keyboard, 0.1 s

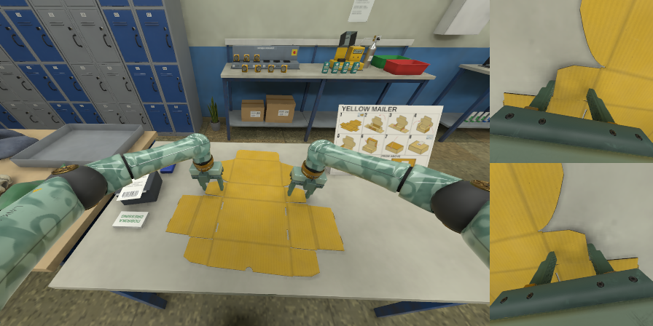R 210 519 388, -11 99 0, 99 11 -10, 60. L -129 519 421, 10 99 -1, 99 -10 -10, 61. Base. Head 5 43. Camera 1323, 0 68 74, 100 0 0

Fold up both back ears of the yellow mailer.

R> a4 r10 j2 x1 L> d4 r10 l2 x1
